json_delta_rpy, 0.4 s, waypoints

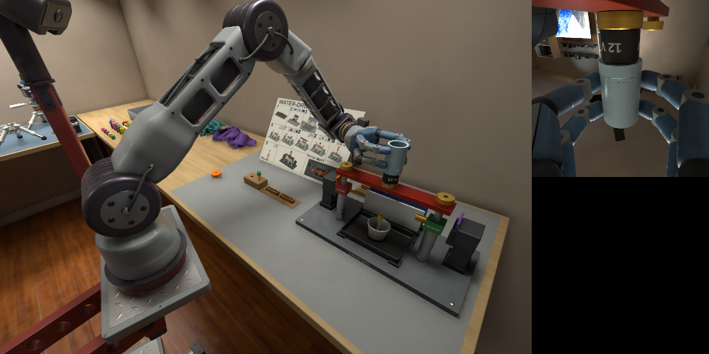R 852 -206 1030, -24 -97 1, 97 -24 -1, 34, tips 18 -24 146, 18 26 146, -18 25 146, -18 -25 146. Base. Camera 355 -488 1291, 42 75 -52, 85 -52 -6

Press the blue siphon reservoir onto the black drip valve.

{"arm": {"position": {"x": -0.8, "y": 0.0, "z": 0.3}, "rotation": {"roll": 0.7, "pitch": 0.3, "yaw": 0.0}, "grip": 0.20, "thumb": {"thumb_x": 0.1, "thumb_y": -1.1, "thumb_z": 0.0}, "index": {"index_x": 0.0, "index_y": 0.1, "index_z": 1.1}, "middle": {"middle_x": 0.0, "middle_y": 0.0, "middle_z": 1.0}, "ring": {"ring_x": 0.0, "ring_y": -0.2, "ring_z": 1.1}}, "base": {"forward": -0.2, "left": 0.1, "turn_left": 0.0}}
